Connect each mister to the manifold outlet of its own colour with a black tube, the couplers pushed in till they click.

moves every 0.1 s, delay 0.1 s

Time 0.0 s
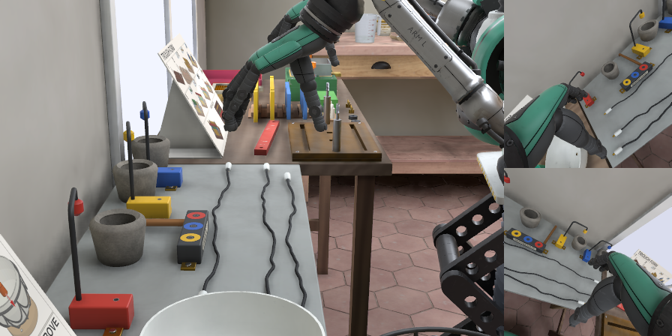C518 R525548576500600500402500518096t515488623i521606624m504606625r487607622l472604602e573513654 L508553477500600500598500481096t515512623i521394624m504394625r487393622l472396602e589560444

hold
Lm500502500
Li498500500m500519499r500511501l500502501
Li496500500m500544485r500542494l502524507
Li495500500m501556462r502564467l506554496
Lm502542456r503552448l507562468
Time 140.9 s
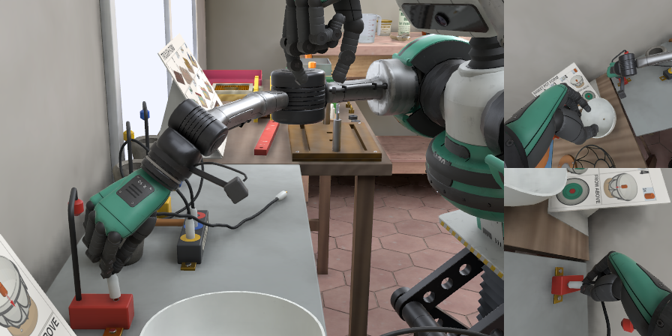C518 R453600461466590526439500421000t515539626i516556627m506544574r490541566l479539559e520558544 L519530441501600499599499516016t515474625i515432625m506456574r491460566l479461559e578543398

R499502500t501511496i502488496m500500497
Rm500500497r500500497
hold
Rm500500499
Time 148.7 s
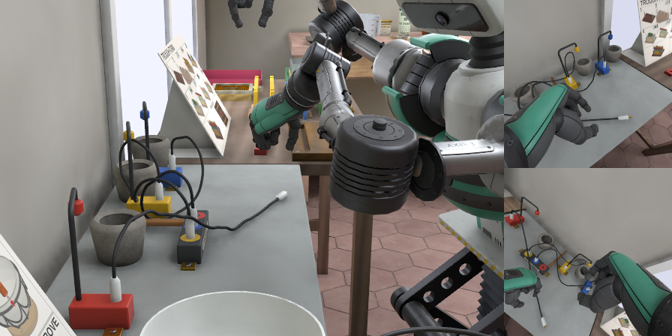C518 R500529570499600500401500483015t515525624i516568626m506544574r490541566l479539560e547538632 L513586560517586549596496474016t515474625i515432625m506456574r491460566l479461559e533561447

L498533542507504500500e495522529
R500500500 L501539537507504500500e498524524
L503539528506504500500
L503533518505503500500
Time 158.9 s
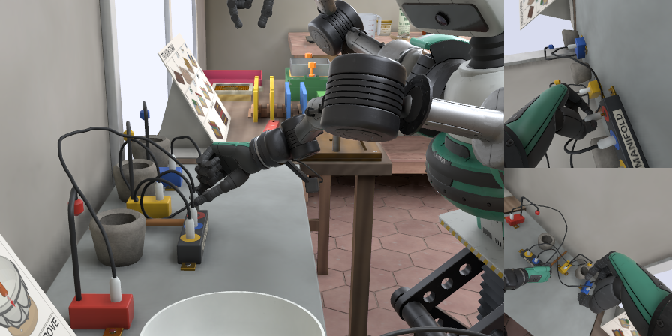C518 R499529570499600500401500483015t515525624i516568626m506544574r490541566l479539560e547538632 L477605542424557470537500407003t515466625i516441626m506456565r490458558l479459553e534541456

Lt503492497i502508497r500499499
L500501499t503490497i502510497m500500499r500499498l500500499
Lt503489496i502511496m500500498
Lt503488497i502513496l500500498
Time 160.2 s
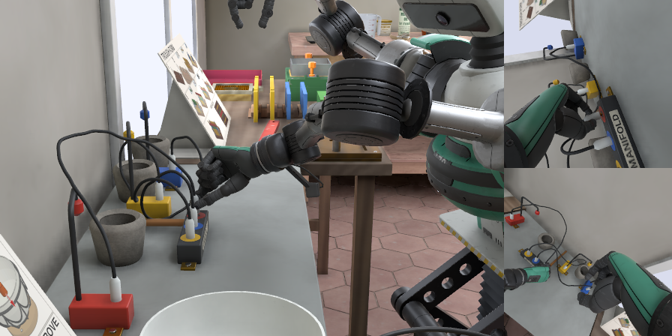C518 R500529570499600500401499483015t515525624i516568626m506544574r490541566l479539560e547538632 L477606541423557470537501407001t515464624i516441625m507456563r490457556l478459551e534543456

L500503499t504480492i504521491
L499500500501500499500t501494498i501506498
L498497500503500493500t500501500i500499500
L497494498505500486500t500501500i499499500e503492493
L497491498507500483500t500502500i500499500e504490491
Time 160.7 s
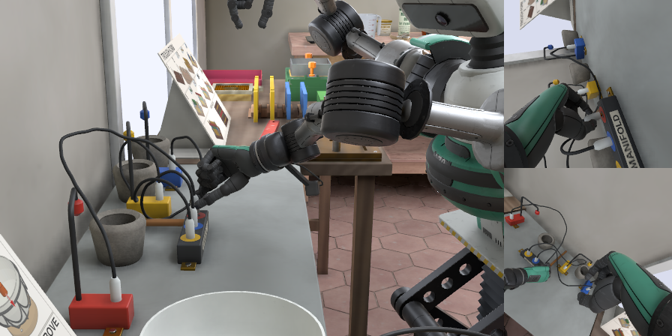C518 R499529570500600500401500483015t515525624i516568626m506544574r490541566l479539560e547538632 L477606541427562472537501407003t516466624i516440626m507456563r490456556l478459551e534541454

L497490498507500483500t500502500i500498500e504492490
L497490498507500482500t499505500i499496500m500500502r500501502l500501501e504492492
L497492498507500482500i499495499r500502506l501503503
L497492499508500482500i499497500m500501507r500502504l501502505
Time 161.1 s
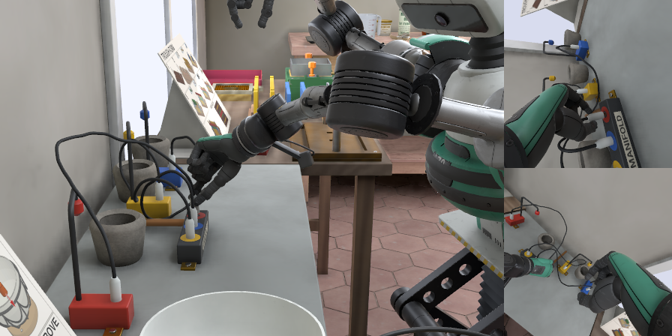C518 R499529570499600500401499483015t515525624i516568626m506544574r490541566l479539560e547538632 L476603541445581478537500407009t515469624i515436626m507456564r490457557l478459551e536538451

L498494499507500483500i500499500m500501504r500503504
L498495499505500490500i500501500m500500503r500502504
L500498500502500496500m500500502l500499504
hold
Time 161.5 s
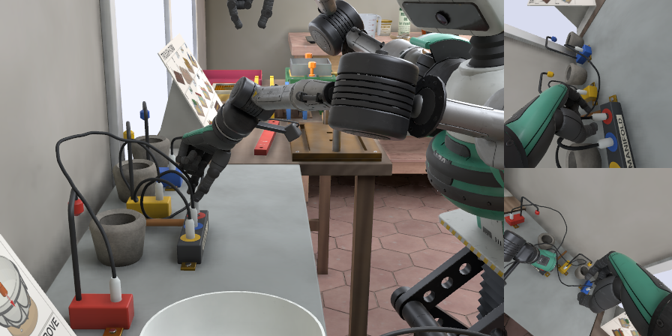C518 R499529570500600500401500483015t515525624i516568626m506544574r490541566l479539560e547538632 L476601541461591485537500407011t515471624i515434626m507457569r490460562l479461556e536539449

Lm500500502r500500502
Lm500500502l500500501
Lm500500502l500501501
Lm500500502r500499501
L500501499m499500502
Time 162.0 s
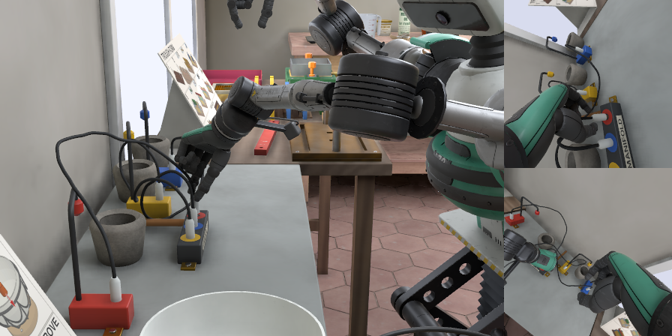C518 R499529570500600500401500483015t515525624i516568626m506544574r490541566l479539560e547538632 L476601541462591485537500407011t515471624i515435625m507457572r490460565l478461560e536539449

Lm499500502
hold
hold
L498499500t500495500i500504500m500499501
L496499500499501500500
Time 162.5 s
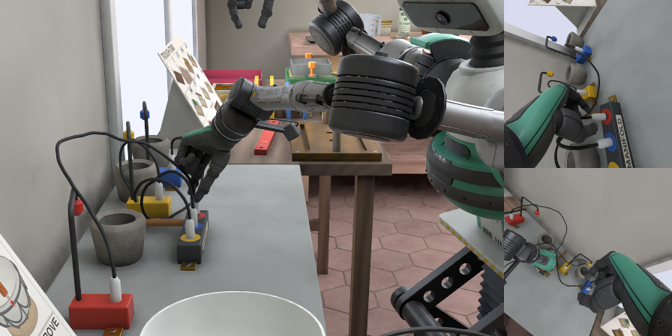C518 R499529570500600500401500483015t515525624i516568626m506544574r490541566l479539560e547538632 L476601541462591485537500407010t515471624i515435625m506457574r490460566l478461560e536540449

L496500500t500495500i500505500
Lt500495500i501505500
Lt500496500i501505500
Lt500496500i501505500
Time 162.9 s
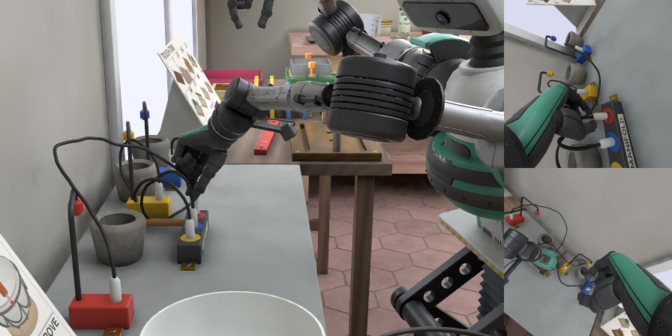C518 R499529570500600500401500483015t515525624i516568626m506544574r490541566l479539560e547538632 L474601541462591485536500407002t515465624i516441625m506456575r490460566l478461560e535540450

Lt500495500i500505500
Lt500499500i500501500
Lt501490497i502510497m500500498r500500499l501500499
Lt502483494i503517494m500500497r500500497l501500497
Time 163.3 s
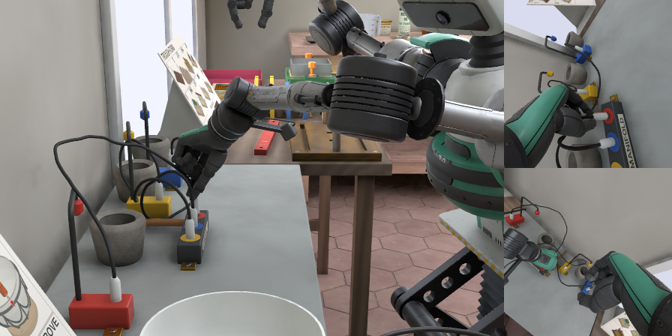C518 R499529570499600500401500483015t515525624i516568626m506544574r490541566l479539560e547538632 L474601541462591485536500407000t515463625i516443626m506456575r490460566l478461560e535540450

Lt502481493i503519493m500500497
L502503500t502481493i503519492m500500497r500500497l501500497
L503505499m500500497r500500497l501500497
L504508499t502479492i503520491m500500497
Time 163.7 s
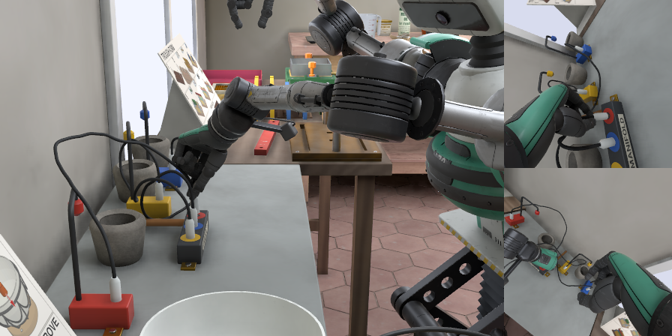C518 R499529570499600500401500483015t515525624i516568626m506544574r490541566l479539560e547538632 L475601541461591485536500407000t515461624i517445626m506456571r491460563l479461556e535540449

L504510499t503477490i503523489m500500497r499500497l500500498
Lt503474488i502525487m500500497r499500497l500500498
L501510499t505473487i502526486m500500497l500500498
Lt507472487i505527486m500500497r500499498l500499498
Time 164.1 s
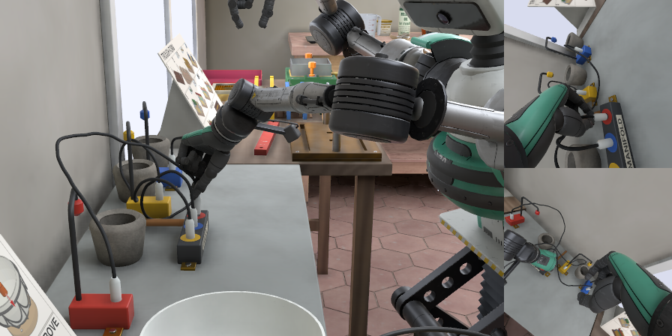C518 R500529570499600500401499483015t515525624i516568626m506544574r490541566l479539560e547538632 L476602541461591485536501407000t512459623i517447625m506456567r490460559l479461554e535540449

Lt507473487m500500497r500499498
hold
Lm500499498r500499499l500499499
hold
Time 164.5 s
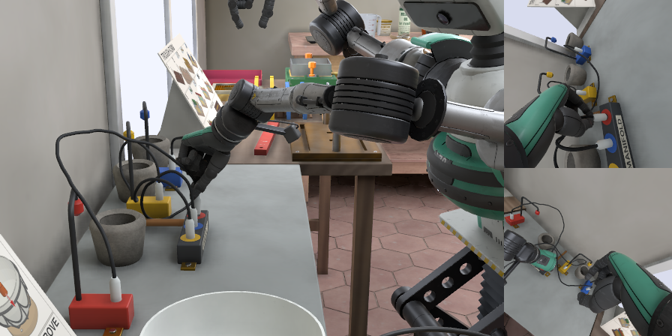C518 R500529570499600500401499483015t515525624i516568626m506544574r490541566l479539560e547538632 L476602541461591485536501407000t511459623i517447625m506456564r490459557l479460552e535540449

Lr500499499l500499499
Lr500499499l500499499
hold
Lr499499499
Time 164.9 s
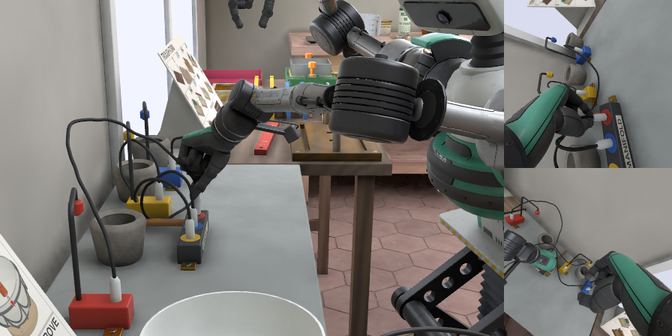C518 R500529570499600500401499483015t515525624i516568626m506544574r490541566l479539560e547538632 L476602541461591485536501407000t511459623i517447625m506455563r490458556l478459551e535540449

R499500500
L500508498
L500506499t506477489i504522488m500500501r500500501l500500501
L500502500500500500500t505492496i502508496m500502504r501502503l501502503
L500501500t504507500i499493500m500501506r500502505l501502507
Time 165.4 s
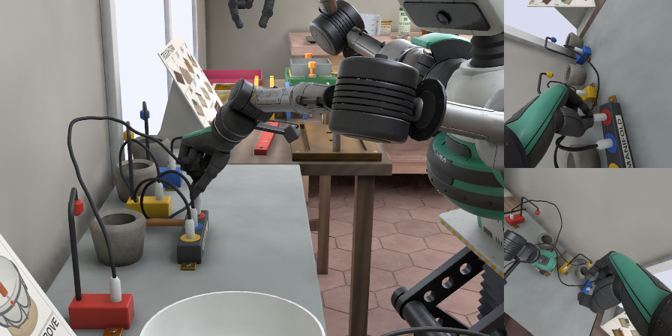C518 R499529570499600500401499483015t515525624i516568626m506544574r490541566l479539560e547538632 L476602541461591486536501407000t512459623i517447625m506455564r490458557l478459552e535540449

Lt503512501i498488501m500501506r500502508l501502507
L502500500t503513501i497487501r500501508e501495501
L503498500499500499500t502510501m500500502r500500506l500501503
L502497500t501503500i500497500m500500502r500500504
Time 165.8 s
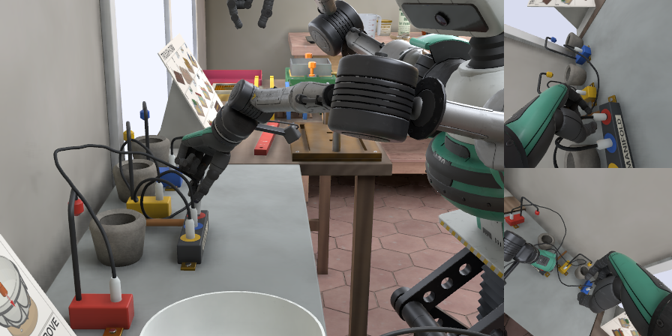C518 R499529570500600500401500483015t515525624i516568626m506544574r490541566l479539560e547539632 L476602541461591485536500407012t515472624i515435625m506456570r490460566l479461559e536539449

Lt500499500m500500502r500499503l500500501
Li500501500m500500502r500500501
Lm500500502
Lm500500502r500500499
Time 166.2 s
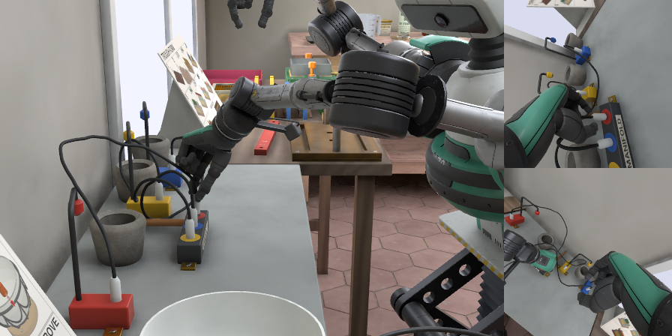C518 R499529570499600500401499483015t515525624i516568626m506544574r490541566l479539560e547539632 L476601541461591485536500407011t515471624i515434625m506456573r490460568l478461560e536539449

Lr500500499
Lr500500499
Lr500500499
Lr500500499
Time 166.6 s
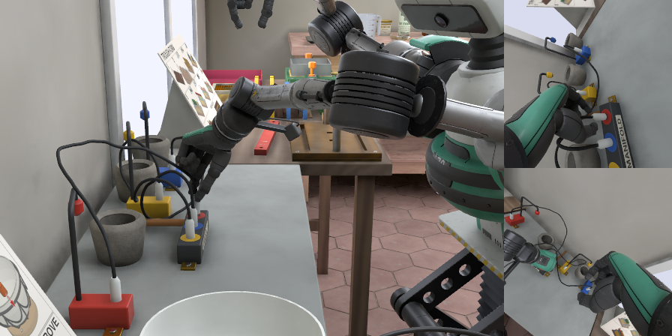C518 R499529570499600500401500483015t515525624i516568626m506544574r490541566l479539560e547539632 L476601541461591485536500407011t515471624i515435625m506456574r490460567l478461560e536539449

hold
Lt500496500i501505500
L501501501
Li501505500
Lt500497500i500505500
L501500500t500497500i500505500
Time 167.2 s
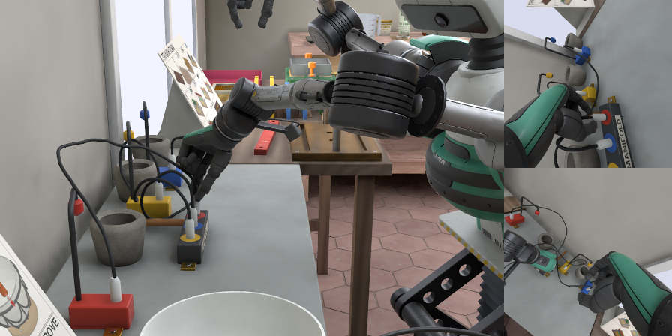C518 R499529570499600500401500483015t515525624i516568626m506544574r490541566l479539560e547539632 L476601541461591485536500407005t515468624i516439625m506456574r490460566l478461560e536539450

Lt499497500i500505500
Lt500497500i500501500
Lt500496500
Lt500496499i501506498
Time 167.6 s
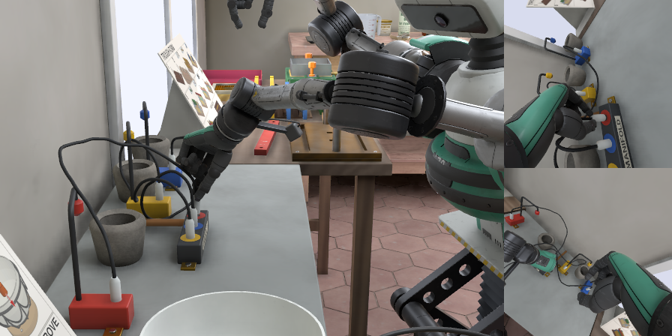C518 R499529570499600500401500483015t515525624i516568626m506544574r490541566l479539560e547539632 L477601541461591485536500407000t515465624i516443626m506456574r490460566l478461560e536539450

L500501499t501494498i502510497m500500499r500500498l501500499
L500504499m500500498l501500498
L500506499m500500497r500500497
L501508499l500499498
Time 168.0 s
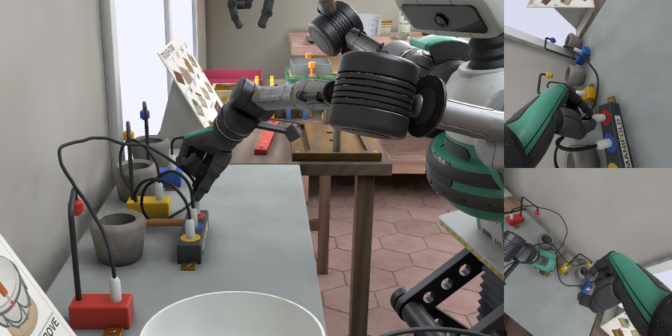C518 R499529570499600500401499483015t515525624i516568626m506544574r490541566l479539560e547538632 L476602541461591485536500407000t515464624i516444626m506456573r490460565l479461558e536539449

L500509498t501494498
L500509498m500500499r500499499
hold
hold
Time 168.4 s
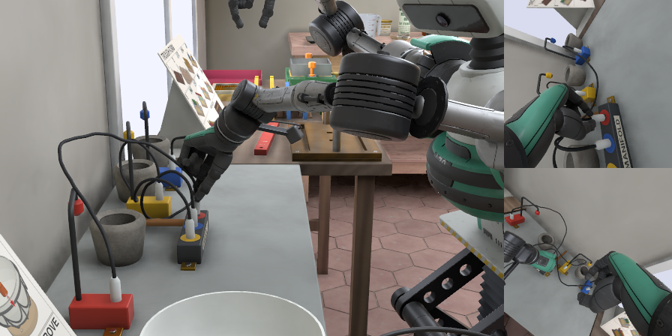C518 R500529570499600500401499483015t515525624i516568626m506544574r490541566l479539560e547539632 L477602541461591485536501407000t514464624i516444625m506456571r490459563l479460557e536539449

hold
L499510498
L498513498
L498516498
L498517498
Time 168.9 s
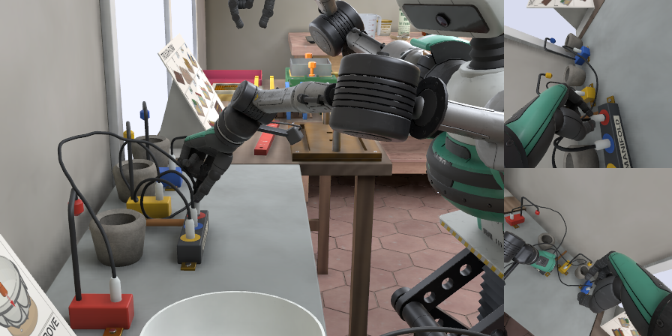C518 R500529570499600500401499483015t515525624i516568626m506544574r490541566l479539560e547539632 L476603541460591485536501407000t512465624i516444626m506456570r490459563l479460557e535540449

hold
Lt501491498i501511497m500500499l500500499
L498504496t501489497i501512496r500500499
hold
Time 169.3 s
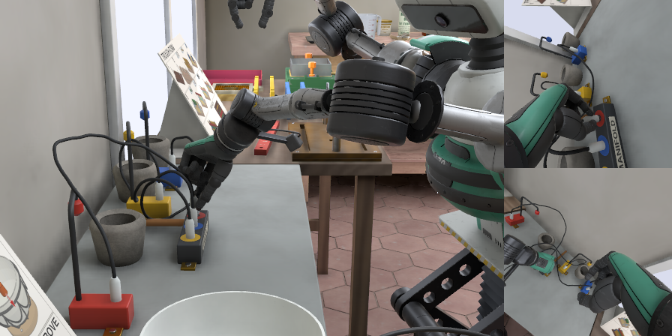C518 R500529570499600500401499483015t515525624i516568626m506544574r490541566l479539560e547539632 L477606541461591485536500407000t515465624i517444626m506456570r490459563l479460557e535541450

Lt501488496i502514495m500500499r500500498
Lt502487496i503515494l501500499
Lt502485496i503516494m500500498
Lt502485495i503517493l500500499
L498503498t501489496i502512495m500501500
L499501500500500500500t500498499i500502498m500501503r500500502l500500502
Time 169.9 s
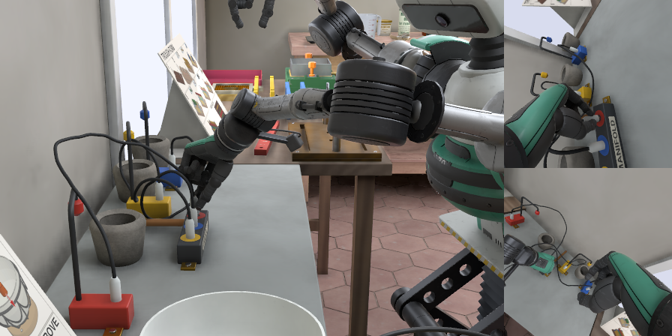C518 R500529570499600500401499483015t515525624i516568626m506544574r490541566l479539560e547539632 L477606541461591486536500407000t516464624i516444626m506456568r490459560l479460555e535541450

L498496499t499506500i499493499m500501504r500502503l501502503
L497491498t499507500i498490500m500501504r500502503
L496488497t498508501i498490501m500500502r500501503l500501502
L498488498t499504501m500500502
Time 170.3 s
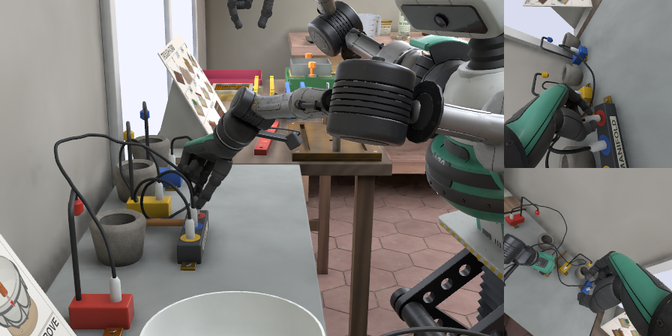C518 R499529570500600500401500483015t515525624i516568626m506544574r490541566l479539560e547539632 L476604541461591485536500407007t516469624i515437625m506458572r490461563l479462558e535541449

L499491499i500499500m500499502
Lt500499500r500499501l500499501
hold
hold
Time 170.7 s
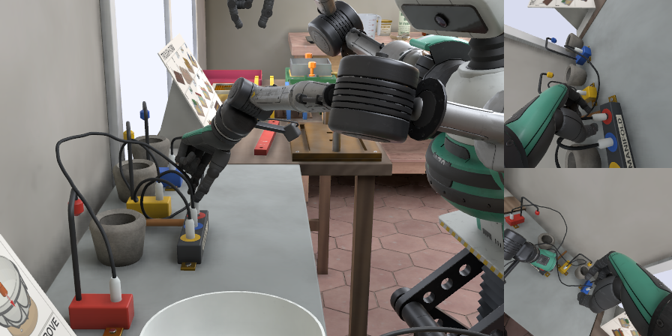C518 R499529570499600500401500483015t515525624i516568626m506544574r490541566l479539560e547539632 L476601541461591486536500407011t515472625i515435625m507457574r490460565l478461559e536540449

L499500499t500497500i500501500
L498499499499499500500t500494500i500504500
hold
Lt500494500i500504500
Lt500495500i501505500
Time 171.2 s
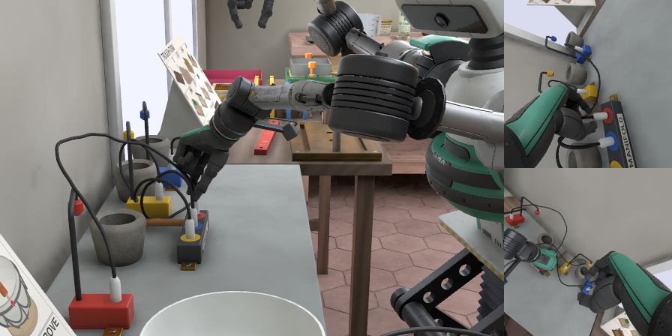C518 R499529570499600500401500483015t515525624i516568626m506544574r490541566l479539560e547539632 L475601540461591484537500407004t515466625i515438625m507457574r490460566l478461559e535540449

Lt500495500
Lt500495500i501505500
Lt500494499i500505500
Lt500495500i500501500
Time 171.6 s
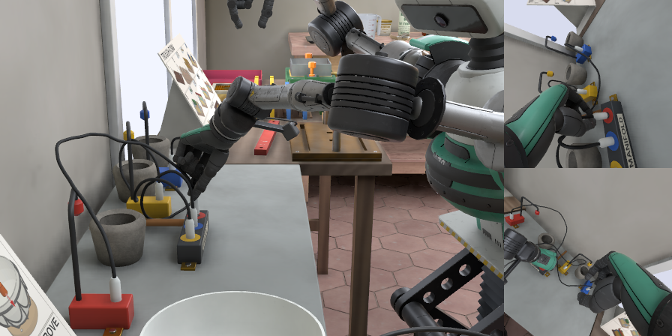C518 R499529570499600500401500483015t515525624i516568626m506544574r490541566l479539560e547539632 L475601540461591484537500407000t515461625i516442626m507457574r490460566l478461559e536540449

Lt501489497i501509497m500500499r500500499
L500501500m500500497r500500498l501500498
L500503500r500500497
L501506500m500500497l501500497
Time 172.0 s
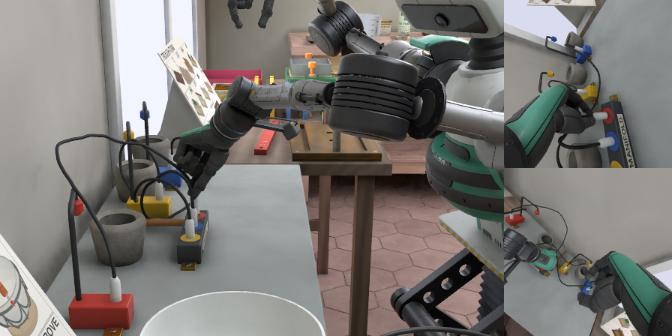C518 R499529570499600500401500483015t515525624i516568626m506544574r490541566l479539560e547539632 L475601540461591484537500407000t515459625i516442626m507456573r490460564l479461558e535540449

L501508499m500500497r500499498
L501509499500500499500l500499498
L501510499
Le500501500
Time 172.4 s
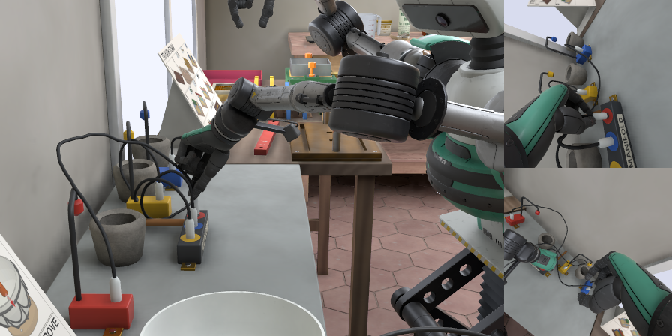C518 R500529570499600500401499483015t515525624i516568626m506544574r490541566l479539560e547539632 L475601540461591485537500407000t514459625i516442626m507456570r491459562l479460556e535540449

hold
Ll500500501
Lm500500501
hold
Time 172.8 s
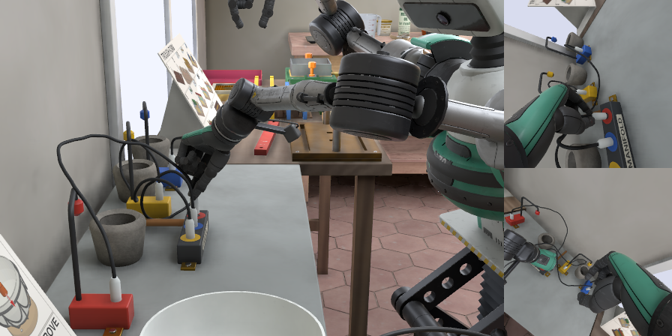C518 R500529570499600500401499483015t515525624i516568626m506544574r490541566l479539560e547538632 L475601540461591485536501407000t514458625i516441626m507456570r491459562l479460556e536540449

L501511498
L502514497
L502516497
L502517497
hold
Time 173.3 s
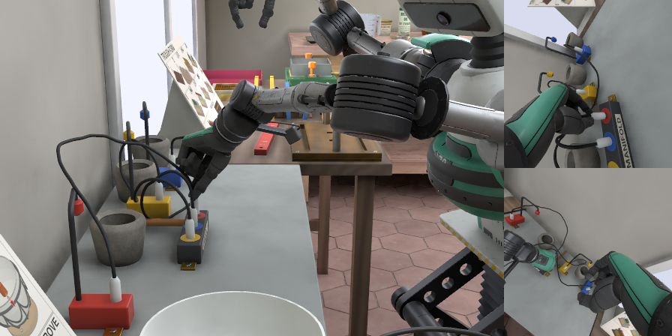C518 R500529570499600500401499483015t515525624i516568626m506544574r490541566l479539560e547538632 L476602540460590486536501407000t511458624i515439626m507456570r491459562l479460556e536540448

hold
L500514497
hold
hold
L499509498
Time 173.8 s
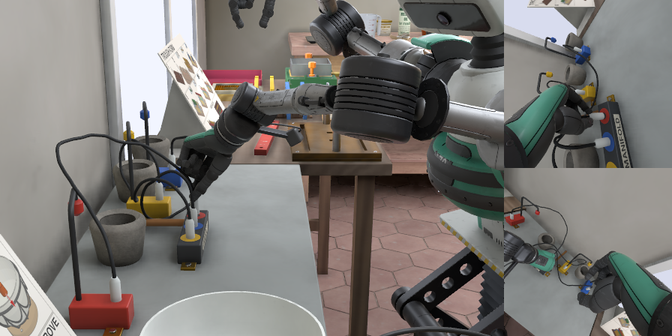C518 R500529570499600500401499483015t515525624i516568626m506544574r490541566l479539560e547538632 L476603540460590486536502407000t510458624i515439627m507456570r491459562l479460556e536540448

L497504498
L496500499
L496496499
L497496499
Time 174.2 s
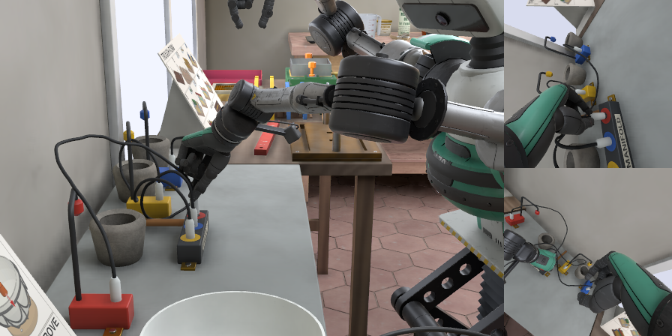C518 R499529570499600500401500483015t515525624i516568626m506544574r490541566l479539560e547538632 L475602540461591485536500407000t513459625i516441626m507456570r491459562l479460556e536540449

hold
hold
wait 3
L499499500
hold
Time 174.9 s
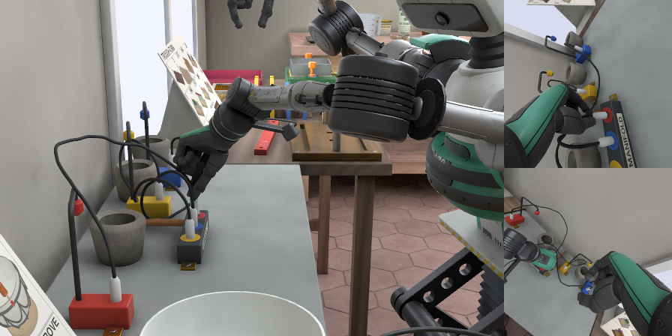C518 R499529570499600500401500483015t515525624i516568626m506544574r490541566l479539560e547538632 L475601540462591485537500407000t515460625i516442626m507456570r491459562l479460556e536540449

hold
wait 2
L502500500
L503501501
L503505500e500499501
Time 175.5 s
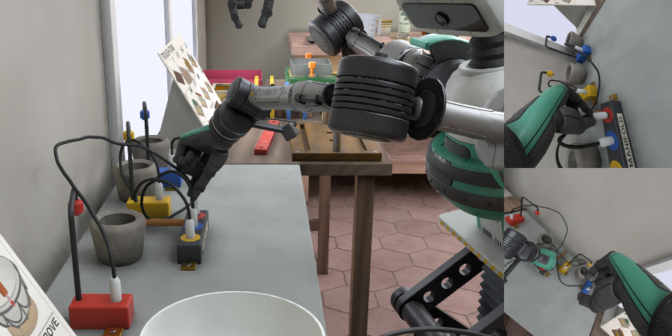C518 R499529570499600500401500483015t515525624i516568626m506544574r490541566l479539560e547538632 L475601540461591485537500407000t516460625i516442626m507456570r491459562l479460556e536540449

L503508499e500500500
Le500501499
L501508499t501489497i502511497
Lt501488496i502512496m500500499
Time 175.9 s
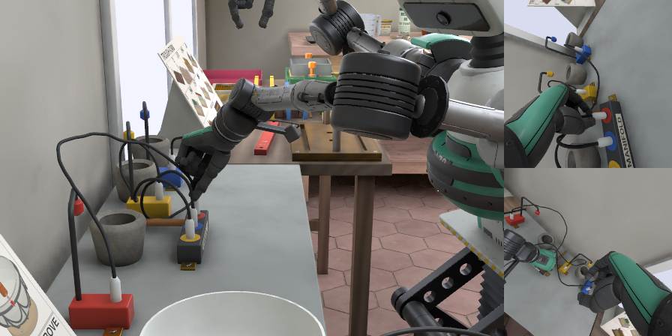C518 R500529570499600500401499483015t515525624i516568626m506544574r490541566l479539560e547538632 L476601540461591485537501407000t515460625i516442626m507456570r491459562l479460556e536539449

hold
Lt502486495i503515495r499500499l500500499
L502509499
L503512499t502484494i503517494m500500498
L504515499
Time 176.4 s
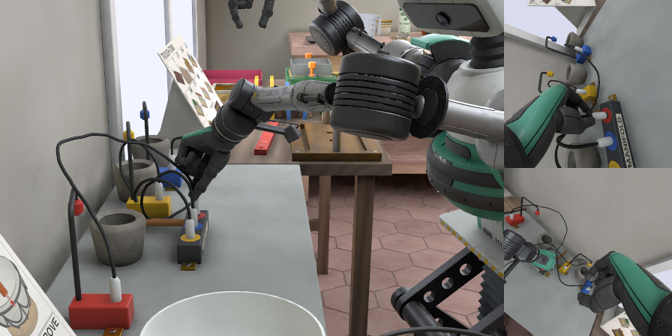C518 R500529570499600500401499483015t515525624i516568626m506544574r490541566l479539560e547538632 L476601540461591485537501407000t514459625i516442626m507456570r490459561l478460555e536539449

L503518498t502482493i503519493r500499499l501500499
L502518498t503481492i504520492m500500499r500499498
Lt504480492i504521492m500500499l500500498
Lt503485495i503517494l500500499
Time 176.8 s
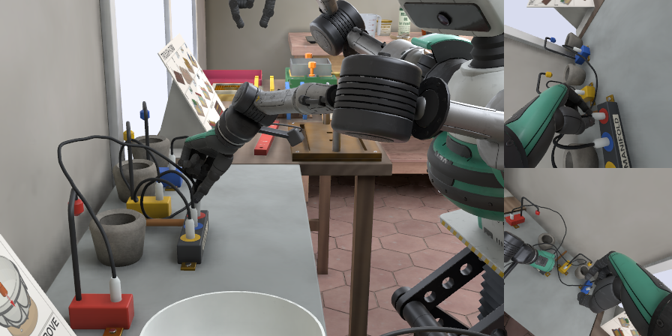C518 R500529570499600500401499483015t515525624i516568626m506544574r490541566l479539560e547538632 L476603540460590486537501407000t513458624i517441626m507456568r490458560l479460555e536540448

Lt502491497i500511496
Lm500500501r500500501l501500501
hold
Lt503489496i502514496r500501502
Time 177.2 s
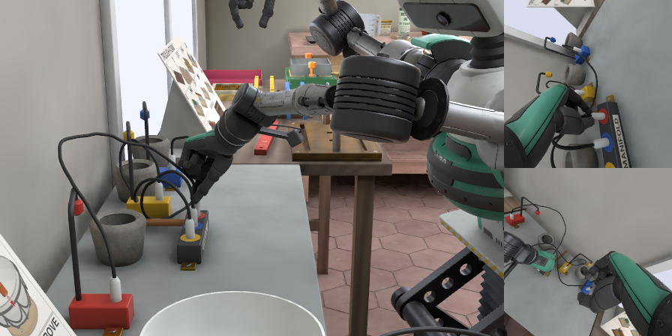C518 R500529570499600500401499483015t515525624i516568626m506544574r490541566l479539560e547538632 L477603540460591486537501407000t512458624i515440626m507456568r490458560l479460554e536540448

Lt504488496i503515495
Lt504487496i503517495
Lt504486495i503518494r500500499
Lt504485495i503519494
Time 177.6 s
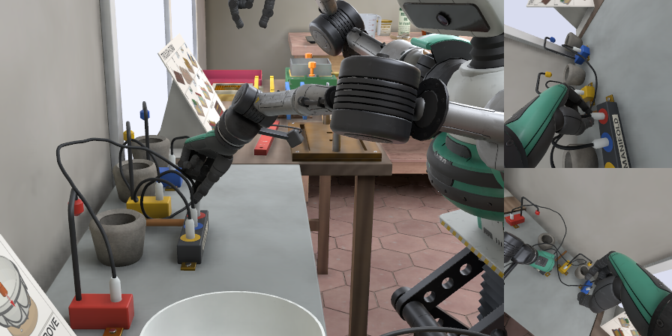C518 R500529570499600500401499483015t515525624i516568626m506544574r490541566l479539560e547538632 L477603540460591486536501407000t512458624i515440626m507456568r490459561l479460555e536540448

L500509498t505484494i504520493m500500499r500499499
L499504499t505482493i504521492l500500499
L498500499
L499496500t503487495i501516494r500500499
